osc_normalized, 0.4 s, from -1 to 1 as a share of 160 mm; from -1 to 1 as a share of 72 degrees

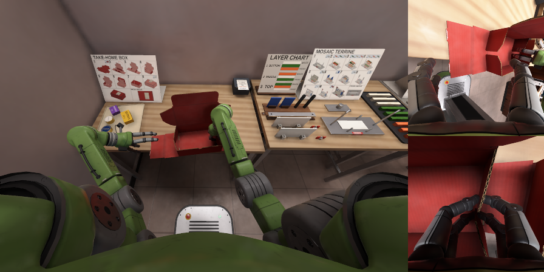R 533 -67 36, 18 3 -98, 14 -99 0, 0, tips 19 1 143, 18 14 144, -18 8 146, -18 -5 146. L 450 300 103, 31 -59 -75, 11 -76 64, 126, tips 18 70 148, 18 -80 143, -18 -80 143, -18 81 143. Base. Head 0 57. Camera 100 1 720, 54 0 -84, 0 -100 0

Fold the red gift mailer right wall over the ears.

[0.000, 0.000, 0.000, 0.000, 0.000, 0.000, 1.00, 0.000, 0.000, 0.000, 0.000, 0.000, 0.000, 0.000, 0.000, 0.000, 0.000, 0.000, 0.000, 0.000, 0.000, 0.000, 0.000, 0.000, 0.000, -0.50, 0.000, -0.035, 0.007, 0.000, 0.114, 0.033, 0.000, 0.114, 0.033, 0.000, -0.114, 0.033, 0.000, 0.000, 0.000, 0.000, 0.000]
